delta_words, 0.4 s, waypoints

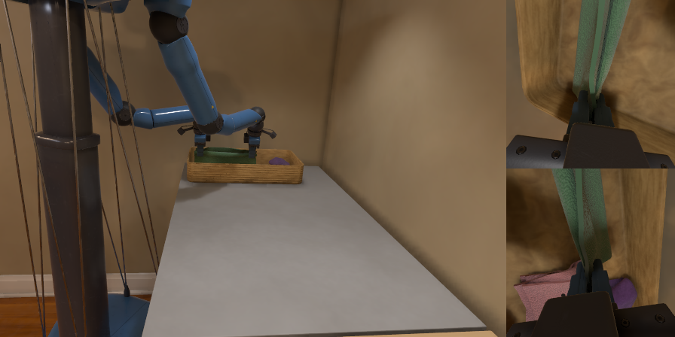R 18 412 1632, -5 91 41, -10 -41 91, 10. L -225 411 1606, -5 91 41, 10 41 -90, 10. Base. Camera 1306, 2 28 96, 100 -6 0

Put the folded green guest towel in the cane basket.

R right 5 down 48 near 44 tipaway 6 close 4 L right 3 down 48 near 44 tipaway 5 close 4 B500500500
